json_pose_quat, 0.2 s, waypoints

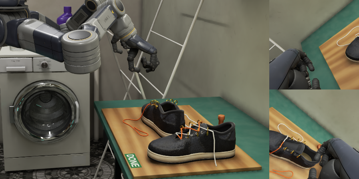R 507 -162 225, 0 0 -100, 100 0 0, 9, tips 17 30 106, 18 64 108, 6 43 74, -10 40 66, -22 39 59. L 508 137 237, 0 0 -100, -100 0 0, 9, tips 18 -30 107, 18 -64 108, 6 -43 74, -10 -40 66, -21 -39 60. Base. Camera 166 -1475 526, 23 94 -25, 97 -23 3
{"right": {"position": [0.507, -0.162, 0.225], "rotation": [0.002, -0.708, -0.706, 0.001], "gripper": 0.009, "thumb": [0.017, 0.030, 0.106], "index": [0.018, 0.064, 0.108], "middle": [0.006, 0.043, 0.074], "ring": [-0.010, 0.040, 0.066], "little": [-0.022, 0.039, 0.059]}, "left": {"position": [0.508, 0.137, 0.237], "rotation": [0.000, 0.706, -0.708, -0.002], "gripper": 0.009, "thumb": [0.018, -0.030, 0.107], "index": [0.018, -0.064, 0.108], "middle": [0.006, -0.043, 0.074], "ring": [-0.010, -0.040, 0.066], "little": [-0.021, -0.039, 0.060]}, "base": [0.000, 0.000, 0.000]}

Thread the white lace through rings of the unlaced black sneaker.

{"right": {"position": [0.507, -0.161, 0.226], "rotation": [0.001, -0.707, -0.707, 0.001], "index": [0.018, 0.064, 0.107], "ring": [-0.010, 0.040, 0.067], "little": [-0.021, 0.039, 0.059]}, "left": {"position": [0.507, 0.137, 0.237], "rotation": [0.001, 0.707, -0.707, -0.001], "thumb": [0.017, -0.029, 0.106], "middle": [0.006, -0.043, 0.075]}, "base": [0.030, -0.042, -0.003]}
